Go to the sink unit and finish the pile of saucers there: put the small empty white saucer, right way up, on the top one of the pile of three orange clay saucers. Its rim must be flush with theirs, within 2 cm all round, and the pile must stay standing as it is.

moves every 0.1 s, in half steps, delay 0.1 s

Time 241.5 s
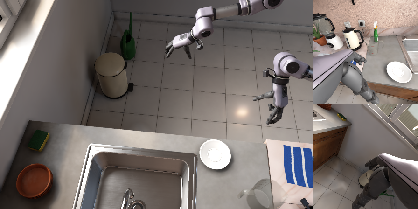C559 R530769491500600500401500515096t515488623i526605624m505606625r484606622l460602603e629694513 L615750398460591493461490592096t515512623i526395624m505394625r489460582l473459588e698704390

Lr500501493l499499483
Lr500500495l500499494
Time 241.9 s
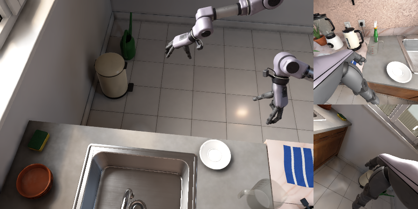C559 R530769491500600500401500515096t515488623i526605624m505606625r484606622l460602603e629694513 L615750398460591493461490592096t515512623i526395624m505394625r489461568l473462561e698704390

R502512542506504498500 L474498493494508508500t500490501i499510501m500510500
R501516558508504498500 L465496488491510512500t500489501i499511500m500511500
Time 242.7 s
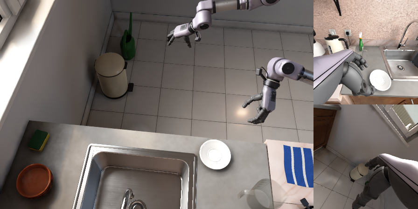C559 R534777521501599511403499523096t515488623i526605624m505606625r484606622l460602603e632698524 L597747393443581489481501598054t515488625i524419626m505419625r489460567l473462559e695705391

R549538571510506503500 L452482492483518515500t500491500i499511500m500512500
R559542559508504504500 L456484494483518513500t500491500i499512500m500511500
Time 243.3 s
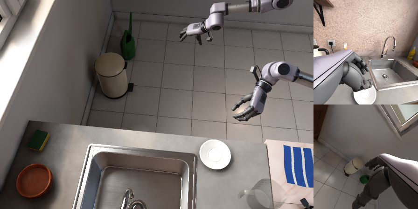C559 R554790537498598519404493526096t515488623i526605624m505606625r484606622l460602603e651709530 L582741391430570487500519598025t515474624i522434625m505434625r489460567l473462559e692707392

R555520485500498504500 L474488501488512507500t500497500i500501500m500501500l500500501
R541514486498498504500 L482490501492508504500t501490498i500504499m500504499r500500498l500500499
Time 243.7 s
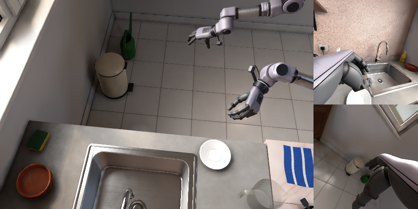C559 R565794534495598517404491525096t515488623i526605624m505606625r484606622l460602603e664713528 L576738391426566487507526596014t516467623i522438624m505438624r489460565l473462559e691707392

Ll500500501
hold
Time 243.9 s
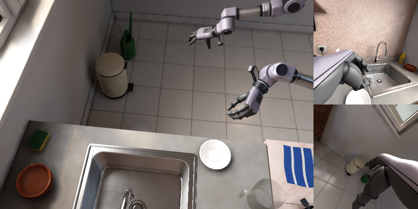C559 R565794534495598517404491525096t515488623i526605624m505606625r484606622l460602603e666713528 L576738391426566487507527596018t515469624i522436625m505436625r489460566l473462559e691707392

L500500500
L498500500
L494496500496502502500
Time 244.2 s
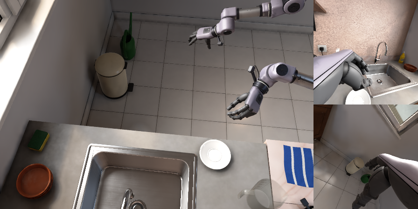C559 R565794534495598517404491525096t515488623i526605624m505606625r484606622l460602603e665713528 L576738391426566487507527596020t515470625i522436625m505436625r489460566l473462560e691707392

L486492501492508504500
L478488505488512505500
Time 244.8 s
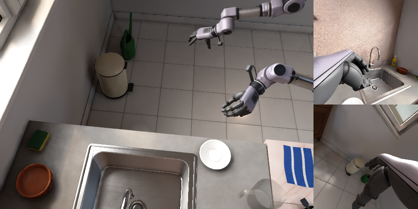C559 R565794534495598517404491525096t515488623i526605624m505606625r484606622l460602603e665713528 L569735392421560488518541590020t515470625i522436625m505436625r489460566l473462560e689708393

L450474530459536510500
L450476538456538508500
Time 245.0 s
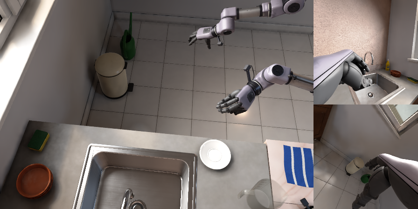C559 R565794534495598517404491525096t515488623i526605624m505606625r484606622l460602603e665713528 L563731394418556490526553581020t515470625i522436625m505436625r489460566l473462560e688709393

L450480548450542505500
L453488556444546505500
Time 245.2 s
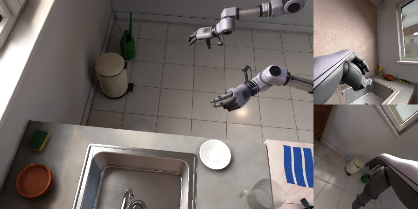C559 R565794534495598517404491525096t515488623i526605624m505606625r484606622l460602603e665713528 L558729398415552493535566567020t515470625i522436625m505436625r489460566l473462560e686709394

L459500564440550503500
L467514566438552499500
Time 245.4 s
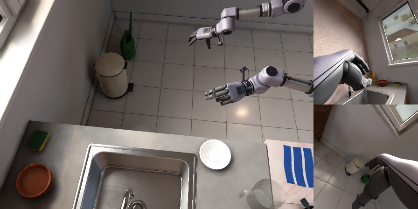C559 R565794533495598517404491525096t515488623i526605624m505606625r484606622l460602603e665713528 L552727404413549497543579544020t515470625i522436625m505436625r489460566l473462560e684710395

L473526567432554497500
L483542565428554492500
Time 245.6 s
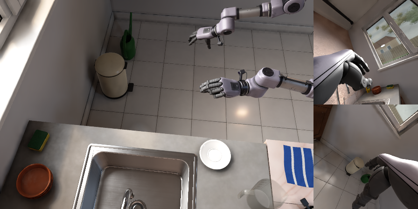C559 R565794534495598517404491525096t515488623i526605624m505606625r484606622l460602603e665713528 L549728412413549502549586516020t515470625i522436625m505436625r489460566l473462560e681711396

L491562562426558488500
L501576550427558484500
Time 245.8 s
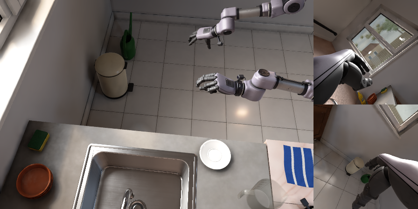C559 R565794533495598517404491525096t515488623i526605624m505606625r484606622l460602603e665713528 L546733419415552505551584483020t515470625i522436625m505436625r489460566l473462560e679711397

L512586535427556482500
L525596521429554478500
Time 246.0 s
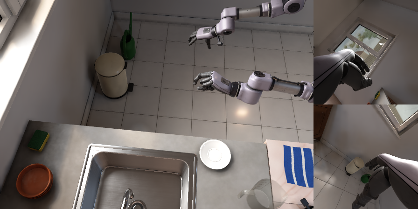C559 R565794533495598517404491525096t515488623i526605624m505606625r484606622l460602603e665713528 L546741425419559507548572450020t515470625i522436625m505436625r489460566l473462560e675712397

L534598502431552475500
L541596484433550471500
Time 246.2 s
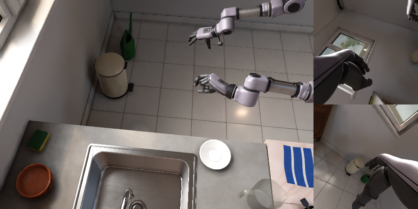C559 R565794534495598517404491525096t515488623i526605624m505606625r484606622l460602603e665713528 L549752427425566506540551424020t515470625i522436625m505436625r489460566l473462560e672712398

L548592468436548467500
L552582455440546465500
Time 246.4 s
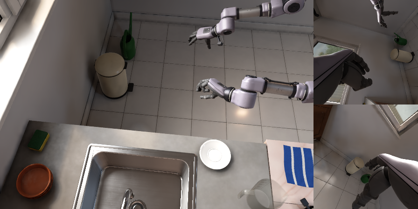C559 R565794534495598517404491525096t515488623i526605624m505606625r484606622l460602603e665713528 L554763426433575501528526408020t515470625i522436625m505436625r489460566l473462560e669713398

L555570445446542463500
L555556437450536463500
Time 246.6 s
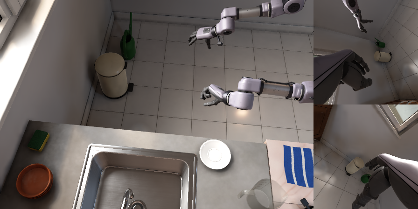C559 R565794534495598517404491525096t515488623i526605624m505606625r484606622l460602603e665713528 L560772421443582494513502401020t515470625i522436625m505436625r489460566l473462560e666713398

L555542435454532464500
L553530439460528464500
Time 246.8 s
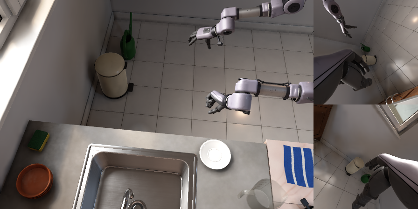C559 R565794533495598517404491525096t515488623i526605624m505606625r484606622l460602603e665713528 L566778414452587486498482402020t515470625i522436625m505436625r489460566l473462560e664713399

L547518442464524466500
L541508448469518470500
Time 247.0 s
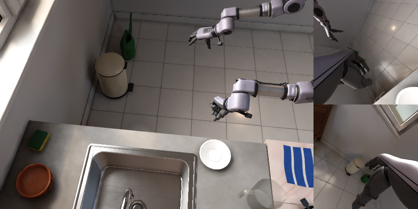C559 R565794533495598517404491525096t515488623i526605624m505606625r484606622l460602603e665713528 L572782406462589477484469406020t515470625i522436625m505436625r489460566l473462560e662713399

L536502456475514473500
L530500461479512477500
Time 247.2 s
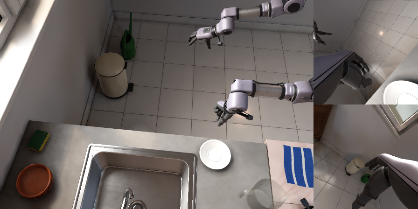C559 R565794534495598517404491525096t515488623i526605624m505606625r484606622l460602603e665713528 L577783400470590469473460412020t515470625i522436625m505436625r489460566l473462560e660713400

L521498473485508483500
L515498483491504488500
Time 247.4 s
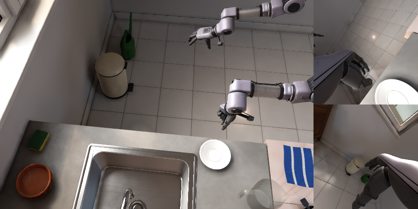C559 R565794533495598517404491525096t515488623i526605624m505606625r484606622l460602603e665713528 L581783396476590463465456417020t515470625i522436625m505436625r489460566l473462560e658713400

L508498490496502494500
hold
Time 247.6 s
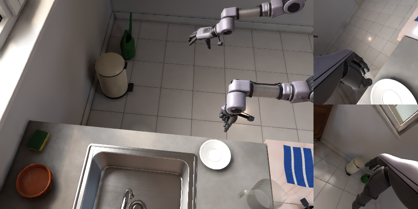C559 R565794534495598517404491525096t515488623i526605624m505606625r484606622l460602603e665713528 L583783393479589460461455420020t515470625i522436625m505436625r489460566l473462560e658713400

hold
hold
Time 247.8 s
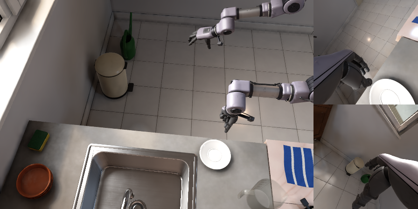C559 R565794533495598517404491525096t515488623i526605624m505606625r484606622l460602603e665713528 L583783393480589460461455420020t515470625i522436625m505436625r489460566l473462560e658713400

L494522494496500502500
L491544488492500504500
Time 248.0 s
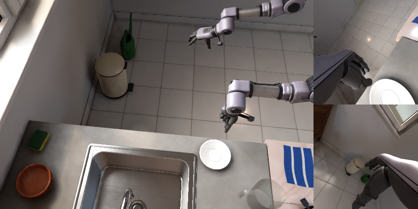C559 R565794533495598517404491525096t515488623i526605624m505606625r484606622l460602603e665713528 L583783393480589459461454420020t515470625i522436625m505436625r489460566l473462560e658713400

L487556485490500503500
L485560483490500505500
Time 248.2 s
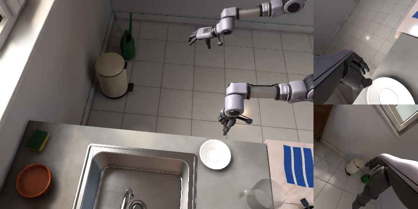C559 R565794534495598517404491525096t515488623i526605624m505606625r484606622l460602603e665713528 L582789391479587456461451422020t515470625i522436625m505436625r489460566l473462560e656713402

L487556483492502506500
L491548486494502504500
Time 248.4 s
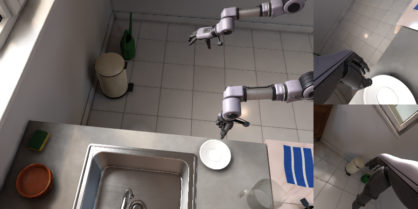C559 R565794534495598517404491525096t515488623i526605624m505606625r484606622l460602603e665713528 L580795389477585453462448424020t515470625i522436625m505436625r489460566l473462560e653713404

L491536488496500504500
L493526490
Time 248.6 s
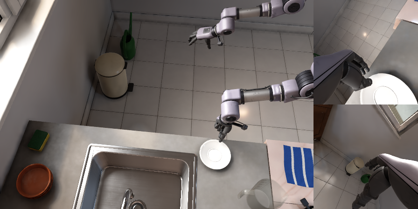C559 R565794534495598517404491525096t515488623i526605624m505606625r484606622l460602603e665713528 L579800387476584451462446425020t515470625i522436625m505436625r489460566l473462560e650712405

L495522488
L495516488
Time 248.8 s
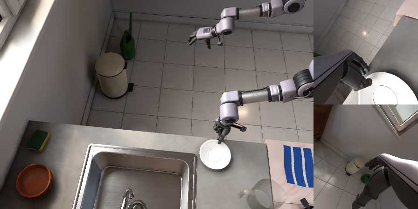C559 R565794533495598517404491525096t515488623i526605624m505606625r484606622l460602603e665713528 L578803386476584451463445425020t515470625i522436625m505436625r489460566l473462560e647712406

L496510492
Li500497501m500497502
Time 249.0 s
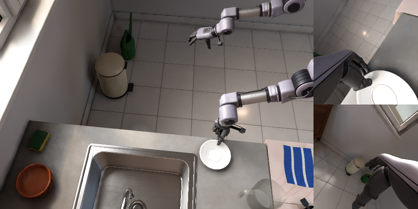C559 R565794533495598517404491525096t515488623i526605624m505606625r484606622l460602603e665713528 L577804385476584451463445425017t515470625i522439624m505438624r489460566l473462560e645711405

L502506496i500495502
Lm500495503
L502504494i501494502m500494503
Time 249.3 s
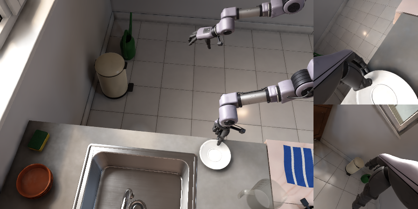C559 R565794534495598517404491525096t515488623i526605624m505606625r484606622l460602603e665713528 L577804385475584451463446425016t515470625i522439624m505439624r489460566l473462560e645711405

L497500488i501493502
L493494480t500497500i500497501m500498502
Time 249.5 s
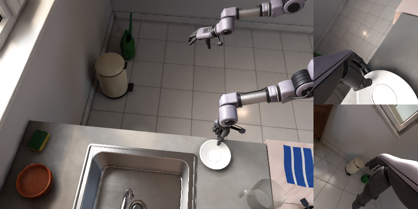C559 R565794534495598517404491525096t515488623i526605624m505606625r484606622l460602603e665713528 L577804385475584452463446425017t515470625i522438625m505438624r489460566l473462560e645711405

L491494474t500494500i500503501m500504501
L491498476t500494500i499506500
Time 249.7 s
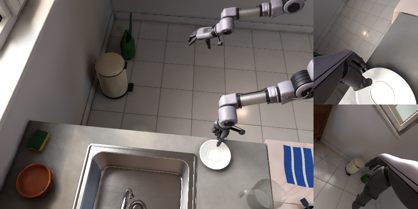C559 R565794534495598517404491525096t515488623i526605624m505606625r484606622l460602603e665713528 L576803382476584451463445425019t515469625i522435626m505435626r489460566l473462560e645711404

Lt500494500i499507500m500507499
L498498498t500494500i500501499m500501499
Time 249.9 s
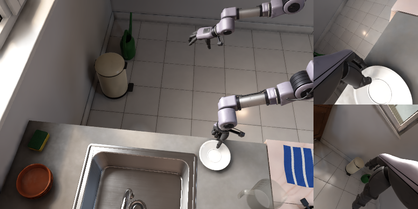C559 R565794533495598517404491525096t515488623i526605624m505606625r484606622l460602603e665713528 L575803380476584451463445425010t515465625i522440626m505440626r489460566l473462560e643710403

hold
Lt500495500
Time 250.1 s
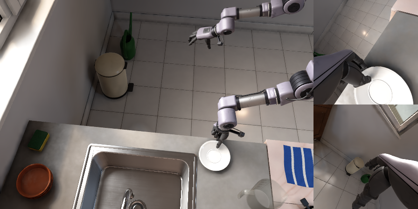C559 R565794534495598517404491525096t515488623i526605624m505606625r484606622l460602603e665713528 L575803380476584451463445425006t515462625i521441626m505441626r489460566l473462560e643710403

Lt500497498i500503499m500503499
Lt501489495i499508498m500508497r500500498l500500498
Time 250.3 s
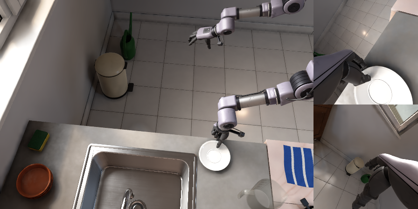C559 R565794534495598517404491525096t515488623i526605624m505606625r484606622l460602603e665713528 L575803380476584451463445425005t515459625i522440625m505440625r489460566l473462560e643710403

Lt502480490i499513496m500512495r500500497
L500498500498500500500t503474487i499515495m500514494l500500497
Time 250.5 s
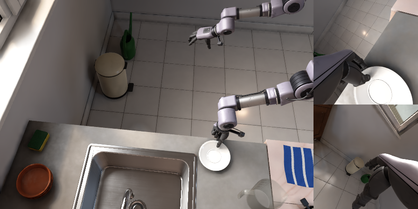C559 R565794534495598517404491525096t515488623i526605624m505606625r484606622l460602603e665713528 L575803380476584451463445425000t515458623i521443625m505443625r489460565l473462559e643710403

L502498502486500505500r500500497
L502496504475500513500m500512494r500500497l500500498
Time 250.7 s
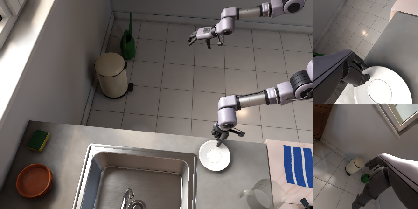C559 R565794533495598517404491525096t515488623i526605624m505606625r484606622l460602603e665713528 L575802380475583449463444426000t515456623i521443625m505444625r489460563l473462557e643710403

L504496506469500516500l500500498
L502492504467500516500r500500497l500500498
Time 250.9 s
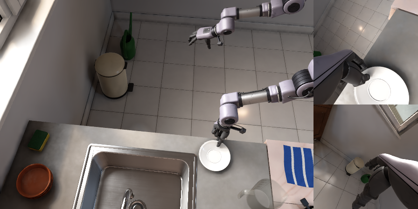C559 R565794534495598517404491525096t515488623i526605624m505606625r484606622l460602603e665713528 L576802380471575441467434433000t515456623i521444625m505444624r489460561l473462556e646712405

L500488504469500516500l500500498
L502486506469500516500t504476488m500510495r500499497l500499498
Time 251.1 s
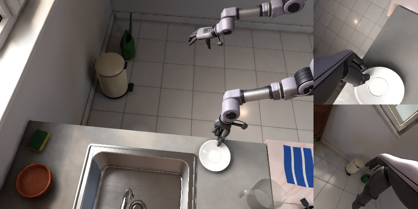C559 R565794534495598517404491525096t515488623i526605624m505606625r484606622l460602603e665713528 L576800380467566432471425441000t515456623i521445625m505445624r489460560l473462555e650713409

L502482506467500516500
L502478506467502516500r500499498l500499498
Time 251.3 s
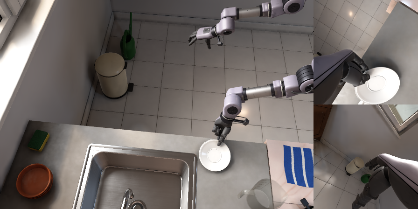C559 R565794533495598517404491525096t515488623i526605624m505606625r484606622l460602603e665713528 L576798380464556425475417450000t515457623i521445625m505445624r488460558l473462554e653714413

L502474506467502516500
L504468504469500514500
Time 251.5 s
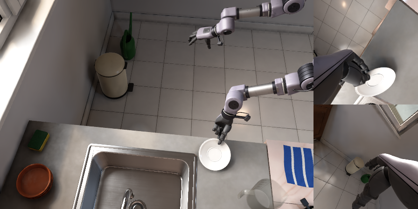C559 R565794534495598517404491525096t515488623i526605624m505606625r484606622l460602603e665713528 L576795381460544420480410460000t515457623i521445625m505445624r488459557l473461553e656714416

L502460504477500511500m500509496r500499499l500499499
L498452502486500507500
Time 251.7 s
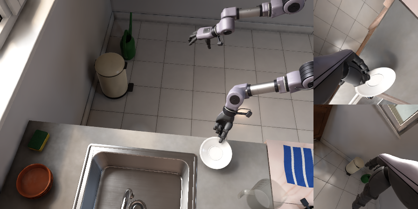C559 R565794534495598517404491525096t515488623i526605624m505606625r484606622l460602603e665713528 L576791381459534416485406470000t515457623i521445625m505445624r488459557l473461552e658715418

L498442500490502505500
L498434500490502505500
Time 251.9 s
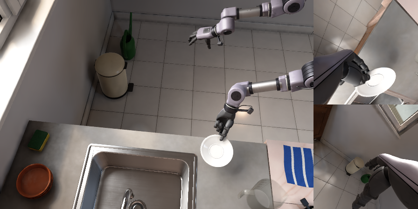C559 R565794534495598517404491525096t515488623i526605624m505606625r484606622l460602603e665713528 L576786381458529414487404474000t515457623i521445625m505445624r488458556l472460551e661715419

L498436500490502503500
L496444500492504504500
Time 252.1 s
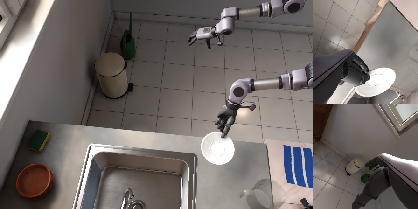C559 R565794534495598517404491525096t515488623i526605624m505606625r484606622l460602603e665713528 L576778381456526414488403477000t515457623i521445625m505445624r488458556l472460551e664715419

L494456502494504504500
L496468502496504502500
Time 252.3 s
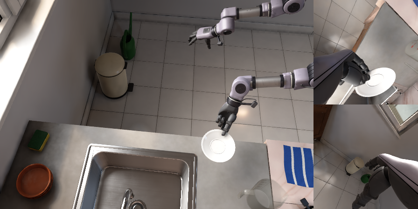C559 R565794534495598517404491525096t515488623i526605624m505606625r484606622l460602603e665713528 L575772381454524414489403479000t515457623i521445625m505445624r488458556l472460551e666715420

L496482500
hold
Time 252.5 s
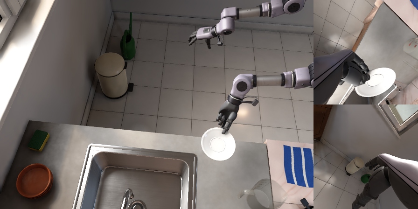C559 R565794534495598517404491525096t515488623i526605624m505606625r484606622l460602603e665713528 L575770382453523415489403480000t515457623i521445625m505445624r488458556l472460551e667715420

hold
L500500500
